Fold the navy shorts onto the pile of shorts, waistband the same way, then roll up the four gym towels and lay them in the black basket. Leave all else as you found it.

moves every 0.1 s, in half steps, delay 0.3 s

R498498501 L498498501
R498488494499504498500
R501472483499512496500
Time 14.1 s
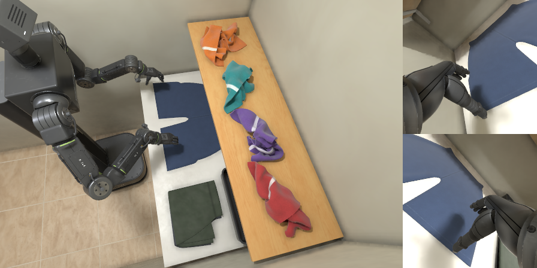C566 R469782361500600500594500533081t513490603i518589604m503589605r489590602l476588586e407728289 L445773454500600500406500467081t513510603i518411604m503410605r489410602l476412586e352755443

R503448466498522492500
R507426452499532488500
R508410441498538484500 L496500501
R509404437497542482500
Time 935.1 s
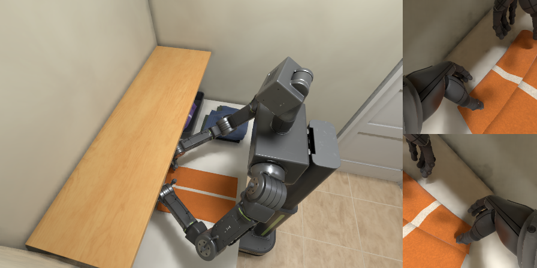C554 R444778386512599491401513507054t512504605i518571605m504570605r490569602l477566593e529726425 L439778348515599503591488460053t513496605i517433606m503429605r489429602l477434593e504721282

R503518500t501510499i500494499m500497499 L503518500t500496500i500505500
Rt500501500i500498500m500499500 Lt501483497i500510498m500506499
Rt500502500 Lt500497500i501500500m500501500
Rt500511498i500496499m500498500r500494500l500494500 Lt500494499i500503499m500502499r500505500l500505500
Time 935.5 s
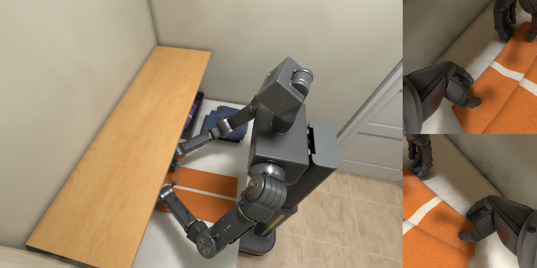C554 R444783387512599491401513507035t513514605i517561605m504561605r490561602l477563592e529726423 L439783348515599503591488460035t513487605i517440606m503439605r489439602l477438592e505723284

Rt501518496i500491498m500495499 Lt501491498i500505499m500504499r500510500l500509500
Rt501515496r500494500l500494499 Lt501492498i500506499m500504499
Rt501506499i500496500r500495500l500496499 Lt500497500i500503500m500502500
Rt500498501i500499500l500496500 Lr500504500l501503500
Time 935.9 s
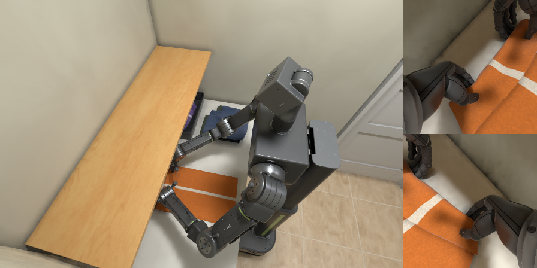C554 R444785386512599491401512507027t513519604i518558605m504559605r490559602l477561592e529726423 L439785348515599503591488460023t513478604i518444605m503442605r489440602l477439592e505723284

Rt499496502i500500501r500497500 Lt499501501m500500501l500503500
Rt499496502m500499501r500497500l500497500 L501500501t499501500
Rt499496502 Lm500501500r500502499l500502500
Rm500499501r500498500 Lt499501500r500502499
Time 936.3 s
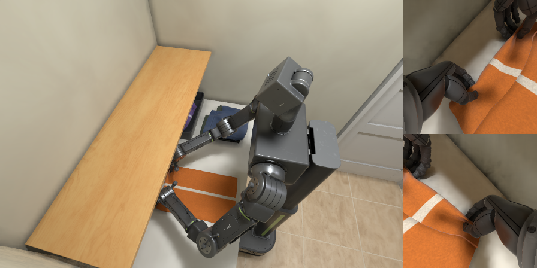C554 R444785387512599491401512507010t514531602i518552604m504555604r490552603l476554591e529726423 L439785348515599503591488460015t513474603i518448605m503445604r489449603l477447592e505723284

Ri500499500m500498500r500498500l501498500 Lm500501500
Rr500498500 Lt500501500l500501500
Rr500498500l500498500 Lt500502501
Rm500499500
Rl500499500
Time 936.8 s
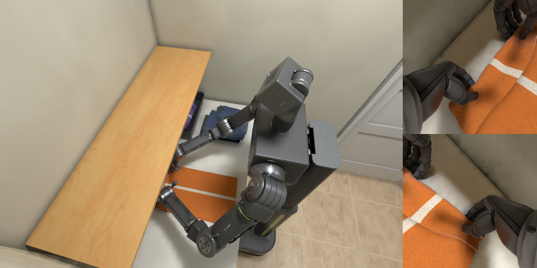C554 R444785387512599491401512507013t513527604i518552605m504553605r490549603l477550592e529726423 L438785348515599503591488460015t513475604i518448605m503446605r489452602l477450592e505723285

Rt500501500i500498500m500499500r500499499 Lt499499500i500501500m500501500r500501500
Rt501513496i500492498m500496499 Lt501487496i500507498m500504499
Rt503527488i499485494m500492497l500499500 Lt502473489i499515495m501508497
Rt505537477i499479490m500488495r500499500 Lt505462478i499521490m501511495r500502500l500501500
Rt505533479i499480490r500498500l500498500 L500500500t504466480i499520491m501509496l500502500
Li499520490m500509496r501503500
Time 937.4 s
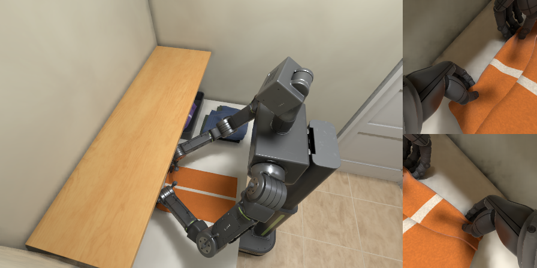C554 R444785387512599491401513507005t513531603i518548605m504550605r490547602l477548592e529726423 L439785348515599503591488460010t514473603i518451604m503449604r489452602l477451592e505723285

Rt505533479i499479490m501489496r500498500l500498500 Lt505467480i499521490m500510496r501504500l500502500
Ri499478490r500498500l500498500 Lt505466479i499522490m500511496l500503500
Rt505533478i499477489m501488495r500498500 Li498523490r500504499
Rt505534478r500498500l500498500 Lt504465478i498524489m501511495r500504499l501503500
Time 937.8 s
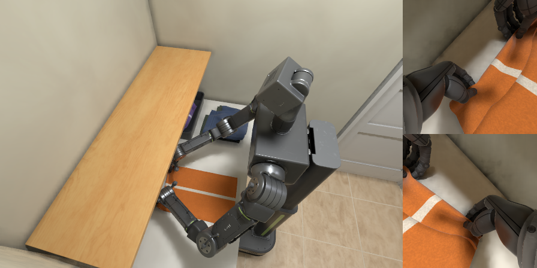C554 R444785387512599491401512507002t513534602i517549604m503548604r490545602l477546592e529726423 L438785348515599503591488460004t514468602i518452604m504452604r489453603l476453592e505723285

Ri498476488m501488494r500498500 Li499525488m501512495r500504499
L503502500t505464477r500504499l500502500
Rt505535477 Li498525487l500502500
Lt505462476m499512494r500503499
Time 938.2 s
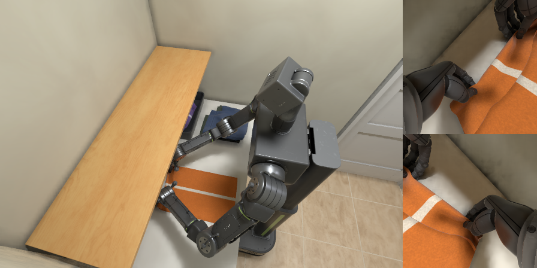C554 R444785387512599491401512507001t513534603i517549605m503547605r490543602l476544592e529726423 L438785348514599503591488460003t514468603i518453605m504453604r489456603l477456592e505723285

Rr500499500l500499500 Li498525487
Lr501503500l500501499
Li498527487r501503500l500502499
Lt505461475m503511494
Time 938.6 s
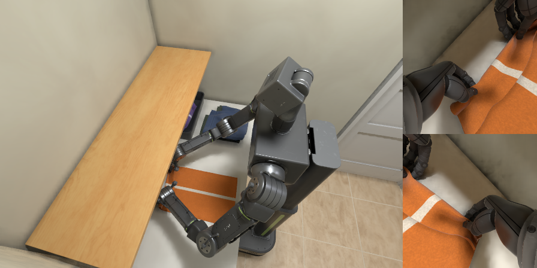C554 R444785387512599491401512507001t514534603i519548605m505548605r490542602l476543592e529726423 L438785348514599503591488460002t514469603i518453606m502455605r489458602l477458592e505723285

Ri497476488 Lm503512494
Li498528485
R503498500500500506500m499487494 L504500499501500504500t505461475
R504490502501502513500r500499500 L506494500504500510500e506500486
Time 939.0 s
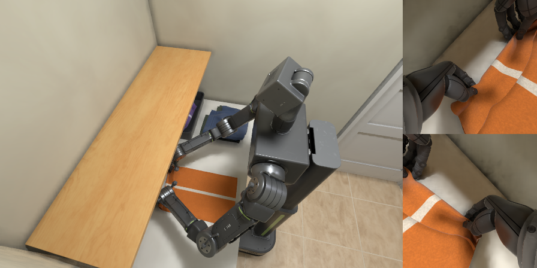C554 R444785387512599491401512507001t514534603i519548605m505548605r489542602l476543592e529726423 L438784348514599503591488460001t514468604i518453607m501456605r490460603l477460591e505723285

R507482502502502523500 L508484500508498520500
R510472502501502531500 L511474501512498527500
R514468501503504538500e547522525 L514468501515496535500
R517466501502504541500 L516466499517496539500i497529485
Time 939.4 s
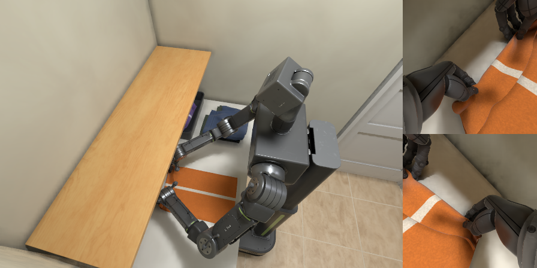C554 R444784387508599491401509508001t514534603i519548605m505547605r489542603l476543592e530727423 L438784348512599504591491460001t516468604i518453607m508455605r490461602l477460591e506723284

R518468499502504544500t505536476r500499500 L516468499517496542500m497513493
R519472497502504544500i497475487 L517472498517496542500
R520476498504504545500 L517474498517496542500
R521476497504504545500 L520476498517496542500m501514493
